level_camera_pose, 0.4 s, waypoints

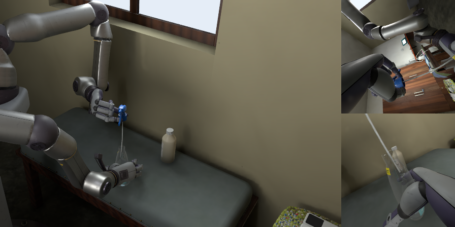R -130 936 1072, -27 55 79, 94 0 33, 106, tips 16 -13 136, 28 115 137, 6 116 138, -18 116 134. L -124 685 1053, 94 11 -32, 29 24 93, 3, tips 17 -31 137, 24 -70 138, 5 -32 79, -11 -28 70. Camera 989, 4 53 85, 100 -7 0
R468734518473555579594500533106t500500500i500500500m500500500r500500500 L469671513594511468529524593003t500500500i500500500m500500500r500500500

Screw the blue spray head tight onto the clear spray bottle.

R468734519472554579594500533105t500500501i500499500 L469684511594513468528526592001t504483495i499517494
